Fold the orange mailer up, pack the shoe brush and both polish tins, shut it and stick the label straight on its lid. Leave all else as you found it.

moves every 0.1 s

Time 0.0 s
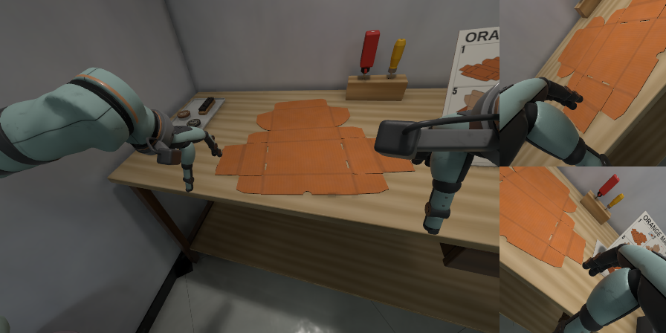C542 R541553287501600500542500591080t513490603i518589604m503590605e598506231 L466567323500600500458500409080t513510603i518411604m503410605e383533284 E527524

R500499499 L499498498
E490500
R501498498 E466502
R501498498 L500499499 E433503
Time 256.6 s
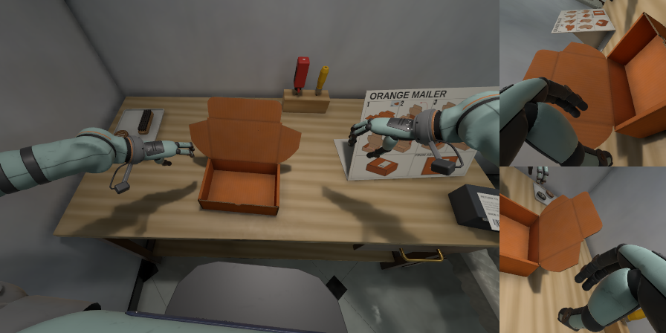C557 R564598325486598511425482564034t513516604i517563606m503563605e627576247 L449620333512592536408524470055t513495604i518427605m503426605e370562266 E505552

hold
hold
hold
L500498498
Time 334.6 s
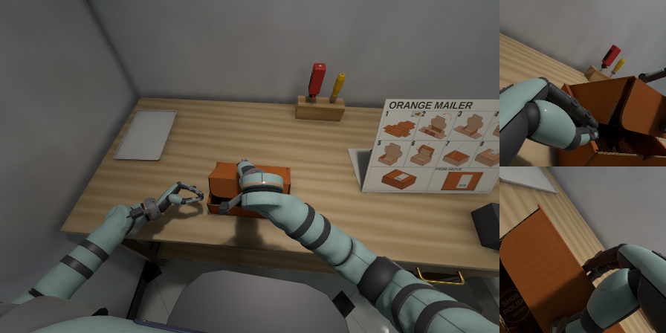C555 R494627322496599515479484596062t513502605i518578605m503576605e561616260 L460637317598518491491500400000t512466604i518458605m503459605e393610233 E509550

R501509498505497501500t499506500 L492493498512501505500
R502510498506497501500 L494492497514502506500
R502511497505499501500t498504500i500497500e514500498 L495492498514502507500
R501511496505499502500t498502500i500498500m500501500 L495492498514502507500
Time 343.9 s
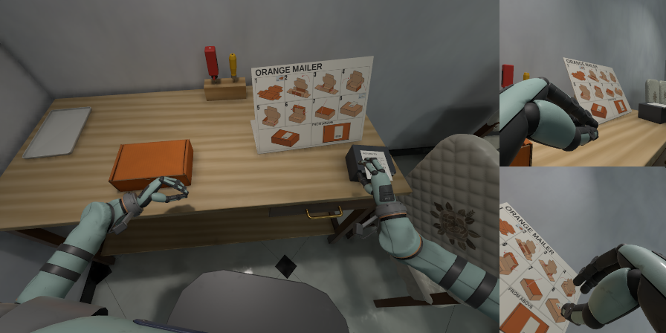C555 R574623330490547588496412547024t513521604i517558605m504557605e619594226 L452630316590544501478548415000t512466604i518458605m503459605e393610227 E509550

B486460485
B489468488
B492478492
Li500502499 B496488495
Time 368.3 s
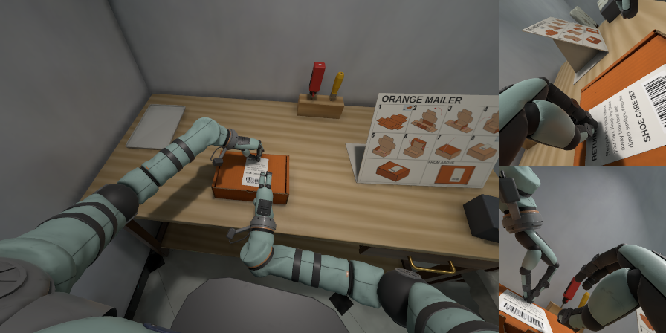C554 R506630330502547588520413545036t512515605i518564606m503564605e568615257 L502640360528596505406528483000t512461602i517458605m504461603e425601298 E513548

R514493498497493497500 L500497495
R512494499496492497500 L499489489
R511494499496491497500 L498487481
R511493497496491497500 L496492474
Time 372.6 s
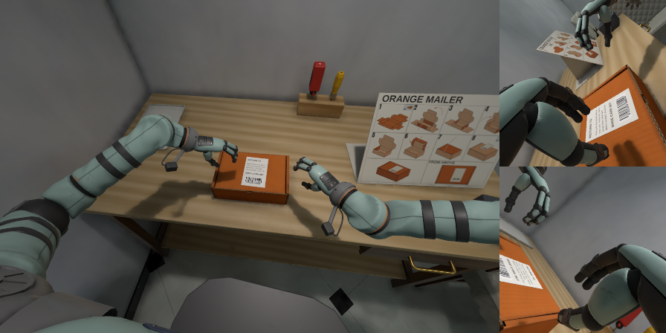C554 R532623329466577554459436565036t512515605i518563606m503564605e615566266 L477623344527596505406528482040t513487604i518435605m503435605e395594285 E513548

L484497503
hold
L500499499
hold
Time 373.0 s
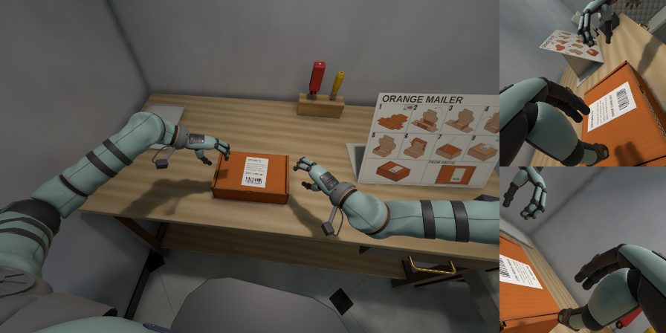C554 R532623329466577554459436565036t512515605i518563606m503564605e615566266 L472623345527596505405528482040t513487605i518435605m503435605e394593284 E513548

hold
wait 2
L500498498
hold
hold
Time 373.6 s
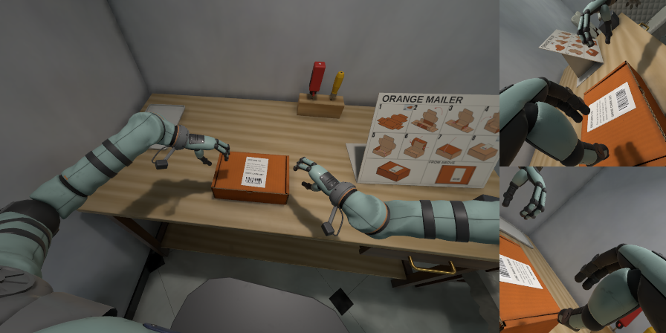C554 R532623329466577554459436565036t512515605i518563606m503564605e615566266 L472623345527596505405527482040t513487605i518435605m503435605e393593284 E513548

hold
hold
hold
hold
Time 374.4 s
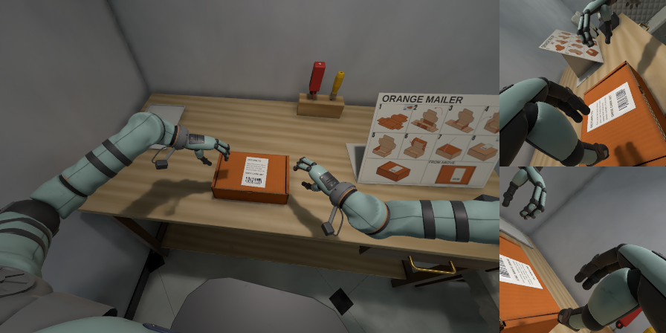C554 R532623329466577554459436565036t512515605i518563606m503564605e615566266 L472623345527596505405527482040t513487605i518435605m503435605e393593284 E513548

done
